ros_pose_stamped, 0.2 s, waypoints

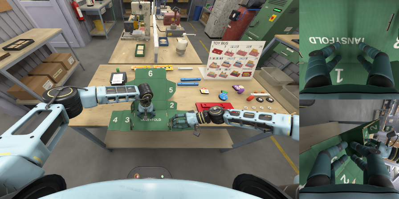R 381 -143 898, 8 83 -56, 3 56 83, 5, tips 19 -11 131, 19 10 130, -19 11 131, -19 -11 131. L 451 20 867, 0 0 -100, 0 100 0, 40, tips 19 29 131, 19 -28 131, -19 -28 131, -19 29 131. Base. Head 0 52. Camera 126 -1 1444, 62 0 -78, 0 -100 0
right_pose: {position: {x: 0.3811, y: -0.1432, z: 0.8982}, orientation: {x: 0.032, y: 0.882, z: 0.470, w: 0.027}}
right_gripper: {position: 0.0048}
right_thumb: {thumb_x: 0.0189, thumb_y: -0.0109, thumb_z: 0.1305}
right_index: {index_x: 0.0186, index_y: 0.0101, index_z: 0.1304}
right_middle: {middle_x: -0.0186, middle_y: 0.0109, middle_z: 0.1313}
right_ring: {ring_x: -0.0186, ring_y: -0.0106, ring_z: 0.1309}
left_pose: {position: {x: 0.4509, y: 0.0201, z: 0.8675}, orientation: {x: -0.002, y: 1.000, z: -0.001, w: 0.000}}
left_gripper: {position: 0.0405}
left_thumb: {thumb_x: 0.0186, thumb_y: 0.0289, thumb_z: 0.1309}
left_index: {index_x: 0.0186, index_y: -0.0278, index_z: 0.1311}
left_middle: {middle_x: -0.0186, middle_y: -0.0282, middle_z: 0.1311}
left_ring: {ring_x: -0.0186, ring_y: 0.0293, ring_z: 0.1309}
base: {forward: 0.0000, left: 0.0000, turn_left: 0.000}
head: {pan: -0.002, tilt: 0.902}

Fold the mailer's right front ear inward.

right_pose: {position: {x: 0.3971, y: -0.1168, z: 0.8959}, orientation: {x: 0.036, y: 0.882, z: 0.470, w: 0.021}}
right_gripper: {position: 0.0055}
right_thumb: {thumb_x: 0.0189, thumb_y: -0.0112, thumb_z: 0.1305}
right_index: {index_x: 0.0186, index_y: 0.0107, index_z: 0.1307}
right_middle: {middle_x: -0.0186, middle_y: 0.0124, middle_z: 0.1321}
right_ring: {ring_x: -0.0186, ring_y: -0.0110, ring_z: 0.1310}
left_pose: {position: {x: 0.4508, y: 0.0209, z: 0.8590}, orientation: {x: -0.002, y: 1.000, z: 0.002, w: -0.001}}
left_gripper: {position: 0.0491}
left_thumb: {thumb_x: 0.0186, thumb_y: 0.0304, thumb_z: 0.1321}
left_index: {index_x: 0.0186, index_y: -0.0344, index_z: 0.1322}
left_middle: {middle_x: -0.0186, middle_y: -0.0315, middle_z: 0.1319}
left_ring: {ring_x: -0.0186, ring_y: 0.0292, ring_z: 0.1312}
base: {forward: 0.0002, left: 0.0000, turn_left: 0.000}
head: {pan: -0.003, tilt: 0.902}
